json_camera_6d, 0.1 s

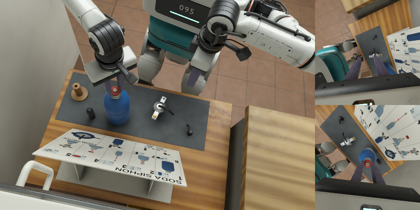R -134 -49 764, -9 37 92, -85 45 -27, 28. L 116 -92 759, -10 38 92, -42 82 -38, 48. Base. Camera 931, 10 -38 -92
{"right": {"position": [-0.134, -0.049, 0.764], "rotation": [0.521, 0.808, -0.275, -0.849, 0.455, -0.271], "gripper": 0.028}, "left": {"position": [0.116, -0.092, 0.759], "rotation": [0.902, 0.425, -0.079, -0.421, 0.824, -0.379], "gripper": 0.048}, "base": [0.000, 0.000, 0.000]}

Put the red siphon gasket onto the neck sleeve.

{"right": {"position": [-0.136, -0.048, 0.768], "rotation": [0.520, 0.808, -0.277, -0.849, 0.454, -0.271], "gripper": 0.026}, "left": {"position": [0.116, -0.092, 0.759], "rotation": [0.902, 0.425, -0.079, -0.421, 0.824, -0.379], "gripper": 0.048}, "base": [0.000, 0.000, 0.000]}
